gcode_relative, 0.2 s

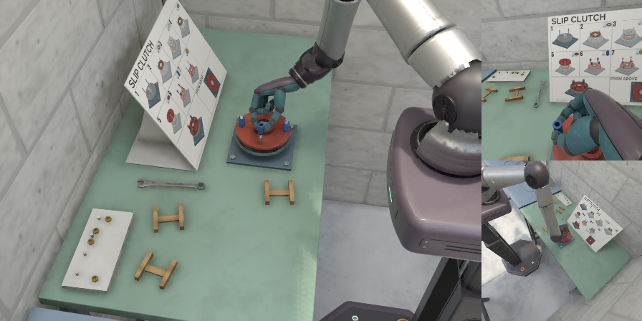R 417 -279 980, 13 65 -75, 99 -17 2, 4, tips 16 33 124, 16 61 125, 6 44 67, -10 41 60, -21 40 55. Base. Camera 308 679 1875, 11 -68 -73, -99 -16 0

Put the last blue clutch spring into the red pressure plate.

G91 G1 X0.3 Y-0.1 Z-2.3 A0.0 B0.0 C0.0 S0.1
